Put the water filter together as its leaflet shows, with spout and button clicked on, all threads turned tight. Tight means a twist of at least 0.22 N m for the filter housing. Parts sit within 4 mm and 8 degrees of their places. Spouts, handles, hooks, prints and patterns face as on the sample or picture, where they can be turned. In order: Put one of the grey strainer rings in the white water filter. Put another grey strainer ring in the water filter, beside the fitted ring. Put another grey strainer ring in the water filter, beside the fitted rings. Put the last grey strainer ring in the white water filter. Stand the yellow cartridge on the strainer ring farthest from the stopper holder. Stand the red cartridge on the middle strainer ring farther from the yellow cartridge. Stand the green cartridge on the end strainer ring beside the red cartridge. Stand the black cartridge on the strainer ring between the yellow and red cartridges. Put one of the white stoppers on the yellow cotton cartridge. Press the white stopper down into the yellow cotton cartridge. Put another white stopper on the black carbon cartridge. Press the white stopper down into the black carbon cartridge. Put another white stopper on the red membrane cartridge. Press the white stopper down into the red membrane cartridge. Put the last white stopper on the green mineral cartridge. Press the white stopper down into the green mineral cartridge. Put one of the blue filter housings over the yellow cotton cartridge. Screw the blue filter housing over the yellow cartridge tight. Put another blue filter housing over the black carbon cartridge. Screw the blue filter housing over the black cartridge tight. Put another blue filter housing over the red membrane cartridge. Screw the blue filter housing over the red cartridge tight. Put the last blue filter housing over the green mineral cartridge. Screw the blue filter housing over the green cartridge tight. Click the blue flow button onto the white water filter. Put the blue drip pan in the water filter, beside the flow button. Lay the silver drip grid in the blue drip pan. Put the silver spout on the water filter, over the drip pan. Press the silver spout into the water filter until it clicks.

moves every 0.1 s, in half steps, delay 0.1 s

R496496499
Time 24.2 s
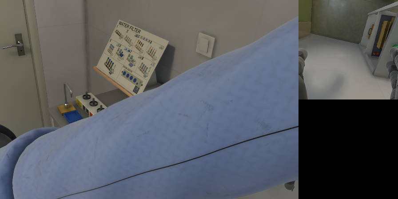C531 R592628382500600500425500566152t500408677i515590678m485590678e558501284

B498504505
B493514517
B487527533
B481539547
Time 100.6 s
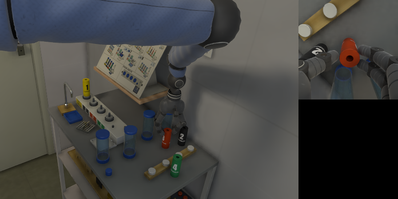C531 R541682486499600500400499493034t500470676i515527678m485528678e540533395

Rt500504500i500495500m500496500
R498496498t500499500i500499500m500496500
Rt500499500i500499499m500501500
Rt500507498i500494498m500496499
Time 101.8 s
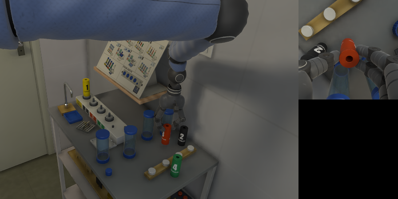C531 R538673484498600500400498492025t500475676i515523678m485523678e542528391

R405452488t500518494m500487496
R396456503500502502500
R394460519498504502500e484484540
R394464531e478484555
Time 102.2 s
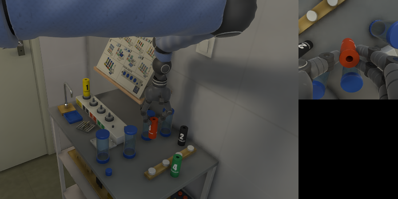C531 R520663481498600501400498492025t500475676i515523678m485522678e543524389

R397470543498504500500e470490568
R403474552
R406476561500504502500
R412480564
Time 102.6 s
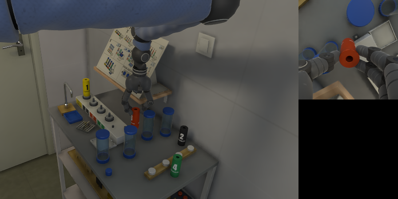C531 R499657490499600500400499495025t500475676i515523678m485523678e537521402

R415482570500502500500e452502582
R416484577500502500500e447498585
R418484579500502500500
R420488579500504500500
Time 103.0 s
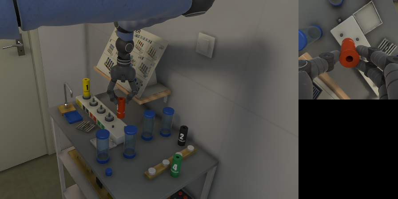C531 R481654505498600500400498497025t500475676i515523678m485523678e527521419

R422494579
R424496580502502500500e434512575
R428500576e431510573
R438506566502502500500
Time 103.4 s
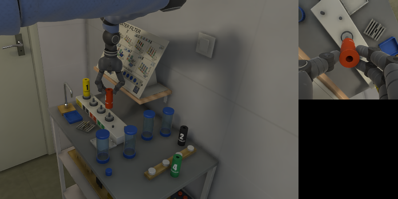C531 R465653523498600500400498499025t500475676i515523678m485523678e513522435

R452506550
R469512530
R486504514
hold
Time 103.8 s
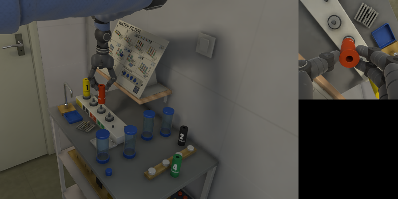C531 R455655534497600500400497500025t500475676i515523678m485523678e503525445

R498496498
hold
hold
R496496499500500498500
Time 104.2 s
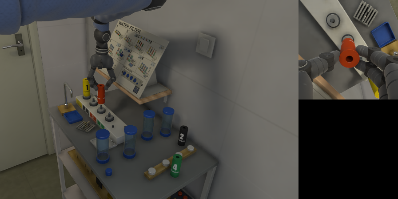C531 R454656534497600500400497500025t500475676i515523678m485523678e503525446

R498502500
R498510500500500500500
R498520500
R498522500
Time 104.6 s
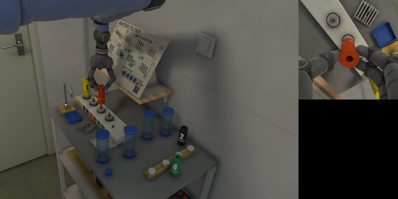C531 R454657534498600500400498500025t500475676i515523678m485523678e502526446

R496522499
R496522497
R496522497
R498520498
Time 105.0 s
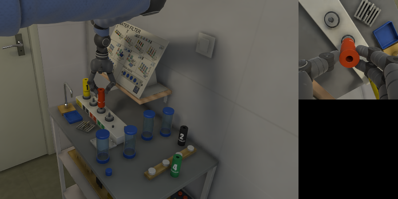C531 R454662535497600500400497500025t500475676i515523678m485523678e501530447

R498514500t500509497i500492498m500493498
R498506500500502500500t500500499i500499500m500499500
Rt500499500i500501500m500502500
Rt500498500i500503500m500503500
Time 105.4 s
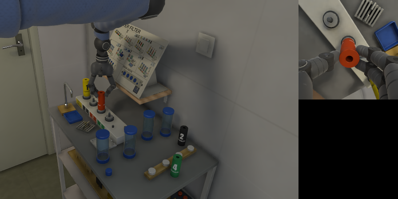C531 R454666535497600500400497500026t500474676i515523678m485523678e501532447

Rt500497500i500504500m500504500
Rt500492500i500509500m500509500
Rt500491500i500510500m500510500
Rt500494500i500507500m500507500
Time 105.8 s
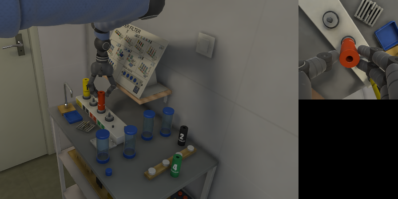C531 R454666535497600500400497501035t500470676i515528678m485528678e501532447

hold
R496488497
R496472497
R501458492500502500500t500499500m500501500e507476497
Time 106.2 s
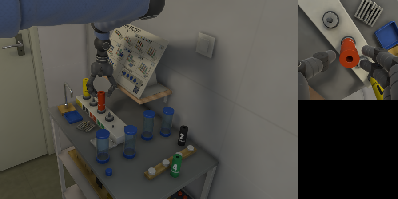C531 R454666535497600500400497501048t500464676i515535678m485535678e501532447

R511452483
R528454464
R547462442
R561472428i500501500
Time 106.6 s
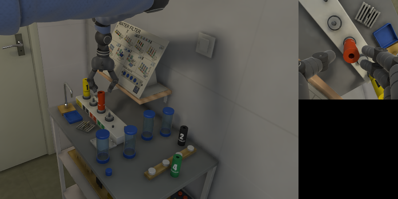C531 R457657531498600500400498501049t500463676i515535678m485535678e506526443

R571480419
R573490416500502500500
R573496418
R573500418498500498500
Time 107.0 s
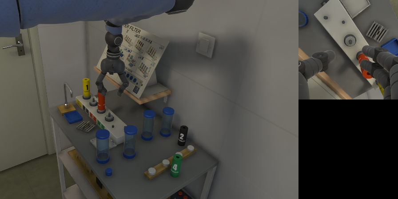C531 R472653515497600501400497502049t500463676i515536678m485535678e521523427

R573500418498500498500
R575502418e548486422
R578504421e544482424
R580506423
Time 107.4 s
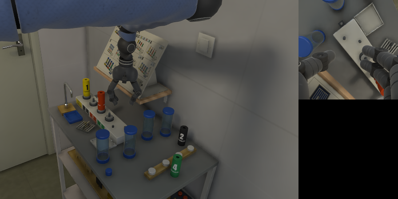C531 R488654498498600501400498502050t500463676i515536678m485535678e533521409

R580506423
R578514421498500498500
R578510425e532506420
R578512425e528504421
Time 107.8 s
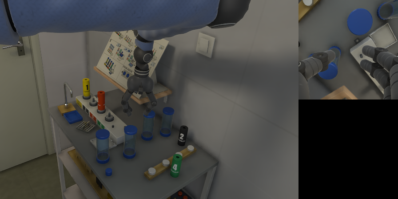C531 R506656481499600501400499502050t500463676i515536678m485535678e542521391

R578516425e526504421
R578520423e524510419
R578520425e520514422
R576526422e517512424
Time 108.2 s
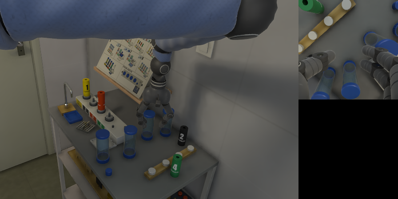C531 R523660466499600501400499502050t500463676i515536678m485535678e548521373

R576526424500500498500
R573524428
R566524433
R555522445e506528448
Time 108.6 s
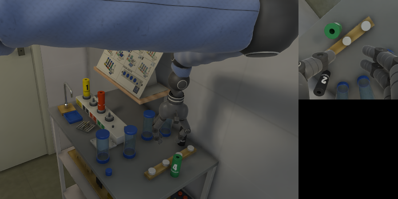C531 R539666450499600500400499502050t500463676i515536678m485535678e551524357

R536518463e503530464
R519512479
R505502493
hold
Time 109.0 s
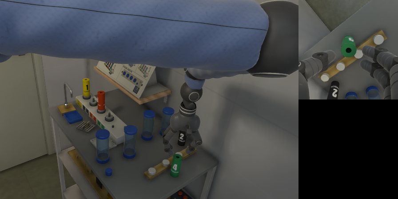C531 R548671441499600500400499502050t500463676i515536678m485535678e552528348

hold
hold
R496510499
R496526501
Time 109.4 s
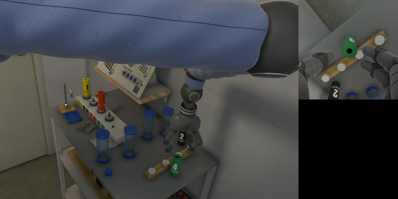C531 R549671441500600500400500502050t500463676i515536678m485535678e552528348

R496536501
R498538502
R498534500
R496524499t500503500i500495499m500496500
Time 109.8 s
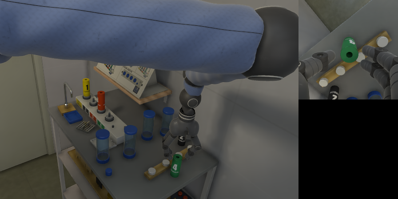C531 R548678442500600500400500502050t500463676i515536678m485535678e552531351

R496510497t500504500i500494499m500495500
Rt500504500i500494500m500495500
R498496498t500504500i500495500m500495500
R498496500500500502500t500504500i500496500m500495500
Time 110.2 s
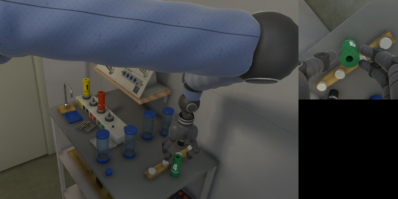C531 R548682442500600500400500502041t500467676i515531678m485531678e552533352

Rt500504500i500495500m500495500
Rt500504500i500495500m500495500
Rt500504500i500495500m500495500
R498496498502500502500t500504500i500495500m500495500
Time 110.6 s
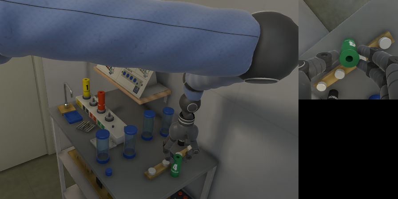C531 R548682442499600500400499502031t500471676i515526678m485526678e552533352

Rt500499500i500501500m500499500
Rt500506498i500495498m500495498
Rt500513495i500490496m500490496
Rt500520493i500485495m500486495
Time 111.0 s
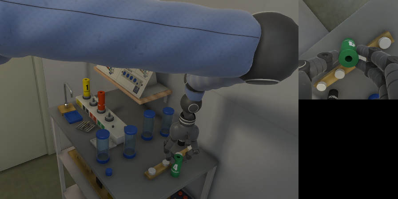C531 R549682442498600501400498502028t500472676i515524678m485523678e552533351

R496494499
R496480499
R496462499t500517494m500486496e501482496
R491446505
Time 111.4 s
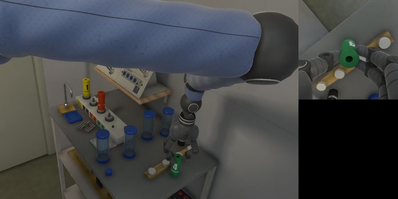C531 R548681442498600501400498502025t500475676i515523677m485522677e552532351

R484438516m500486495
R470442528498500500500
R457446544498502500500
R443458558
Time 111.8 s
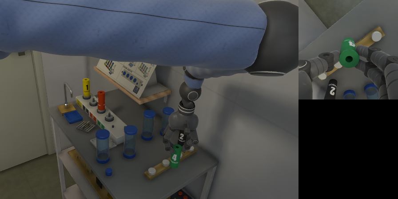C531 R545669445498600501400498502025t500475676i515523677m485522678e552528351

R433464571
R426470576
R426474576500502500500e485492585
R424478574e482492584
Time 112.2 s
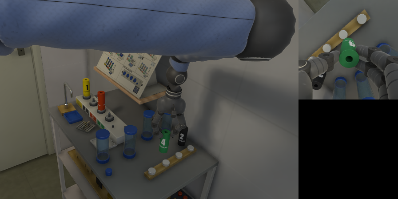C531 R533662459498600500400498503025t500475676i515522677m485522678e550526363

R424478574500502500500e479496586
R424480574e477498586
R422482573e475500587
R421484569e472506581
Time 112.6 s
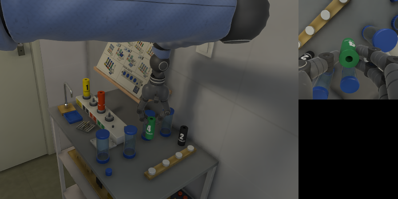C531 R517658475498600500400498505025t500475676i515522677m485522678e546524381

R417482569502502500500e470500578
R416484564
R413482566
R416486564
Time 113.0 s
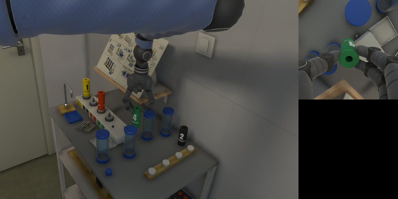C531 R500655490498600501400498505025t500475676i515522677m485522678e539524398

R415488566500502500500
R417490567
R417494569
R424498564
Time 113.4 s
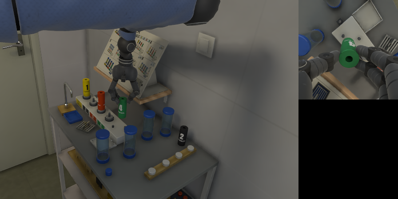C531 R483654504498600500400498506025t500475676i515522677m485522678e530526415

R433504555e450504567
R452508537
R468508524
R482504510
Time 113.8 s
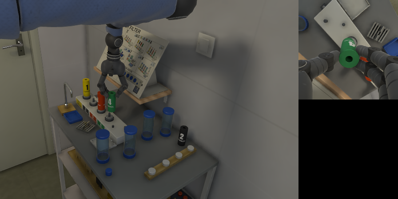C531 R470655516498600500400498506025t500475676i515522677m485522678e520526428

hold
hold
hold
R496500499502500498500
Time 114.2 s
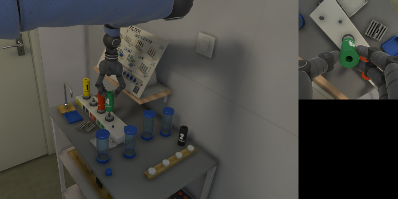C531 R468656518498600501400498506025t500475676i515522677m485522678e518527430

R496504499504500499500
R496506499506500499500
R496504497508500499500
R496504497508500499500
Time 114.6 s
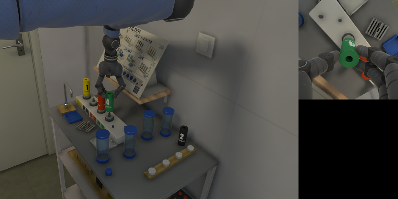C531 R468657518498600503400498506025t500475676i515522677m485522678e519528429

R496504497506500499500
R496512499
R496518499
R496522499
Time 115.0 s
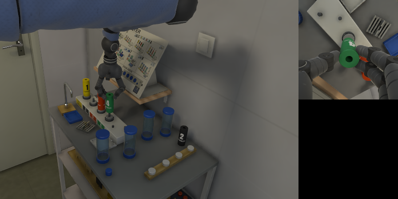C531 R468659518499600507400499506025t500475676i515522677m485522678e520530427

R498522500
R499530496
R499534496t500513496i500490497m500490497
R499528496t500504499i500497500m500497500
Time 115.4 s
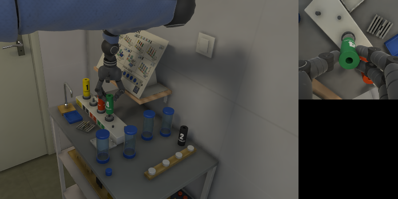C531 R467662518499600508400499506024t500475675i515522677m485522677e520532428

R499518496500502500500t500499500i500501500m500501500
Rt500498500i500503500m500502500
Rt500497500i500504500m500503500
Rt500497500i500504500m500504500
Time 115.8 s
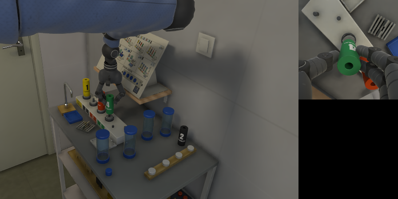C531 R468666518499600508400498507028t500473676i515524677m485524677e520534428

Rt500491500i500510500m500511500
Rt500493501i500508501m500509501
Ri500506501
hold
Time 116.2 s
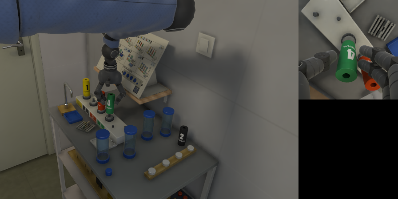C531 R468666518499600508400498507044t500465676i515532677m485533678e520534428

R496498499
Ri500501500
hold
hold
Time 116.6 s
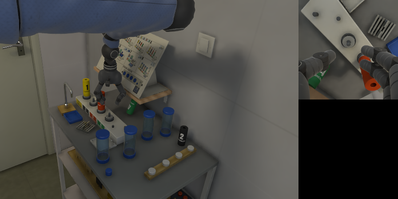C531 R468666518499600508400498507047t500464677i515534678m485534678e520534428

hold
hold
hold
hold
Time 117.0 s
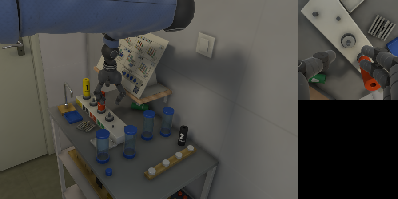C531 R468666518499600508400498507048t500464677i515534678m485534678e520534428

hold
hold
R496480499500502498500t500496500i500504500m500504500e497486506
R493464503502504498500
R488454512507510497500
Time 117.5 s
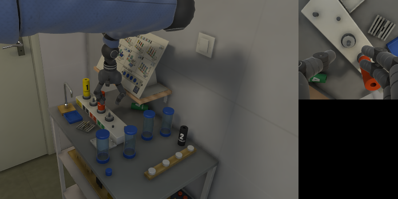C531 R468665518499600508400499508049t500463677i515535678m485535678e520533428

R485458520509514495500
R477464531511518492500
R472474542512522490500
R469482548512524490500
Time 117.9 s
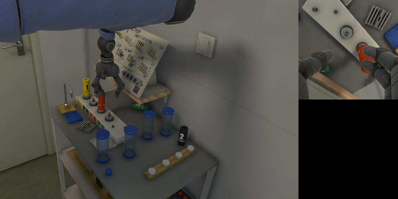C531 R465657522504599514401501517055t500460677i515538678m485538678e519530429

R470486550512522488500
R471492548510522487500
R471496544510522487500
R478504539508522485500e444504552
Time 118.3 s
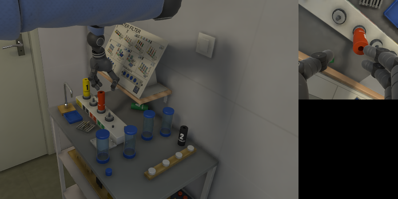C531 R459655533514597520406507534055t500460677i515538678m485538678e510530439

R483512536509520483500e440510552
R485522532509518481500e438522550
R488530529507518481500e430532550
R492538527505520481500e424536551
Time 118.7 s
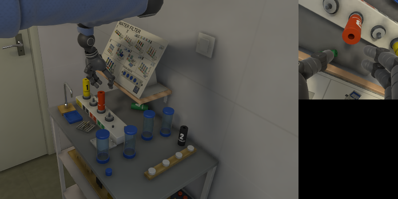C531 R456657541528593522413514548055t500460677i515538678m485538678e498532449

R494538529505520479500
R498542530505518479500
R499542532505516479500
R505544533505516479500
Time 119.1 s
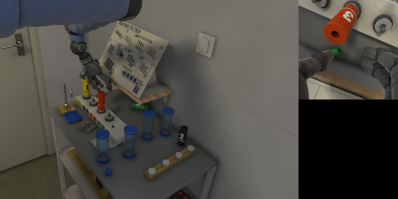C531 R456666548543588520424524560055t500460677i515538678m485538678e482539459

R505546533503514480500
R508540527502508484500
R509532520502504488500
R507514509
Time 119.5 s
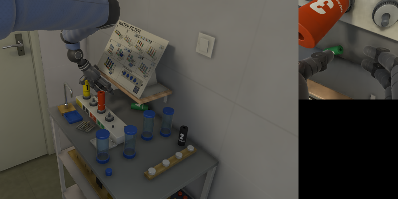C531 R458675555556581517433532567055t500460677i515538678m485538678e465549466

R500504500
hold
hold
hold
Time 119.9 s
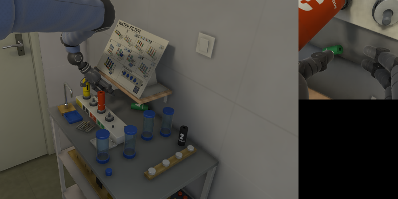C531 R459677556558579517435534568055t500460677i515538678m485538678e462551467

hold
R498498500
hold
R498498498
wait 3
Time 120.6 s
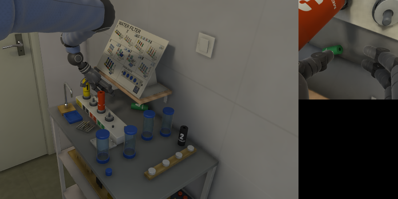C531 R459678557558579517435534568055t500460677i515538678m485538678e462551467

R504506503501500494500
R511516506502498488500
R513522508502496484500
R517520511502496484500
